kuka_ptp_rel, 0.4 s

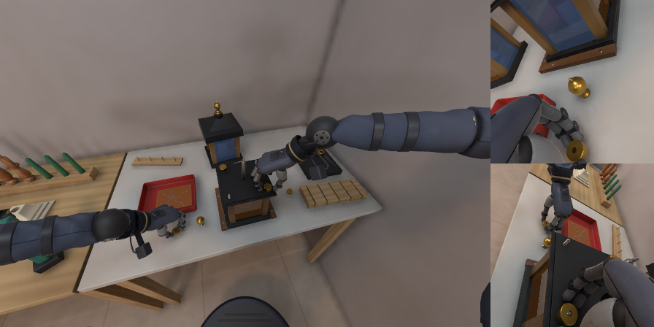R joints 111 44 -116 115 114 -39 -23, 444 -70 180, 0 -1 -100, 14 99 -1, 30, tips 15 24 124, 24 69 125, 6 69 125, -10 40 66, -21 39 59. L joints 87 78 -125 131 39 -30 38, 379 242 15, 0 1 -100, -78 63 1, 18, tips 15 -29 124, 24 -62 126, 6 -63 125, -10 -41 60, -21 -40 54. Torso joints 695. Base. Head 0 45. Camera 132 -1 589, 71 0 -70, 0 -100 0

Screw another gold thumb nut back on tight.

R: PTP_REL {A1 -10.63, A2 -7.34, A3 11.82, A4 -15.69, A5 15.18, A6 -26.34, A7 -43.74}
R: GRIP(30.5)
L: PTP_REL {A1 -0.27, A2 -0.19, A3 0.02, A4 -0.16, A5 -0.44, A6 0.11, A7 0.37}
L: GRIP(3.8)
L: SET_thumb({thumb_x -0.5, thumb_y 9.1, thumb_z 3.0})
L: SET_index({index_x 0.4, index_y -4.4, index_z 1.6})
L: SET_middle({middle_x 0.1, middle_y -4.0, middle_z 1.4})
L: SET_ring({ring_x -0.5, ring_y -1.0, ring_z -2.4})
L: SET_little({little_x -0.2, little_y -1.0, little_z -2.1})
SET_torso({t1 1.5})
